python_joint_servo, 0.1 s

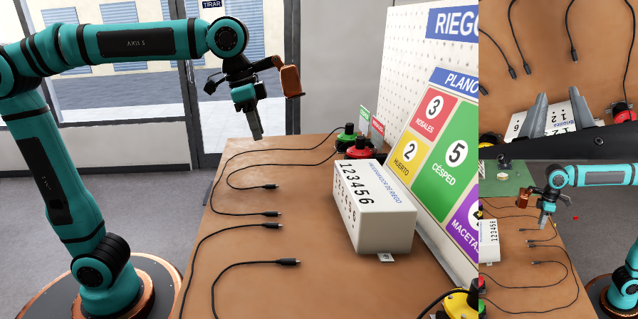R joints 7 -13 104 0 75 2, 571 -63 183, 23 -3 -97, 15 99 0, 30. Camera 531 -771 425, -1 92 -40, 100 -2 -8
arm.servo_j([0.120, -0.226, 1.820, -0.005, 1.312, 0.033])
arm.gripper.move(0.030)

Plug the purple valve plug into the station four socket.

arm.servo_j([0.240, -0.243, 1.885, 0.012, 1.186, -0.039])
